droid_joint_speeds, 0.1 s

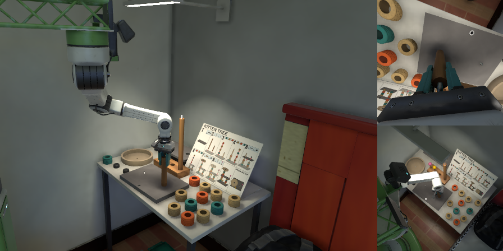R joints -85 62 108 93 -60 -76 -64, 686 196 884, 0 0 -100, -73 69 0, 29. Torso joints 590. Base. Camera 248 -1079 1541, 39 87 -31, 92 -40 4

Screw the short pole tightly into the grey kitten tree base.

[0.16, 0.28, 0.27, -0.04, -0.24, 0.32, 1.79, 0.80, 0.007, 0.000, 0.000, 0.00]
